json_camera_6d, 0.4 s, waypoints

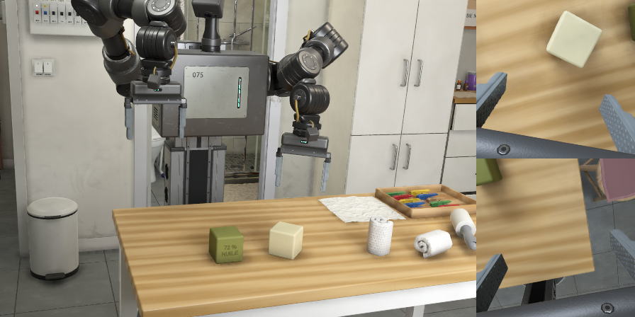R -194 -59 1296, -5 96 26, -95 4 -31, 110. L 153 62 1353, -9 98 15, -98 -11 17, 100. Camera 1403, 5 -96 -26
{"right": {"position": [-0.194, -0.059, 1.296], "rotation": [0.313, 0.267, -0.912, -0.948, 0.036, -0.315], "gripper": 0.110}, "left": {"position": [0.153, 0.062, 1.353], "rotation": [-0.189, 0.134, -0.973, -0.978, -0.114, 0.175], "gripper": 0.100}}

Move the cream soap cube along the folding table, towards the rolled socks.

{"right": {"position": [-0.194, -0.059, 1.296], "rotation": [0.313, 0.267, -0.911, -0.949, 0.036, -0.315], "gripper": 0.110}, "left": {"position": [0.128, 0.124, 1.341], "rotation": [-0.394, 0.050, -0.918, -0.910, -0.161, 0.382], "gripper": 0.100}}
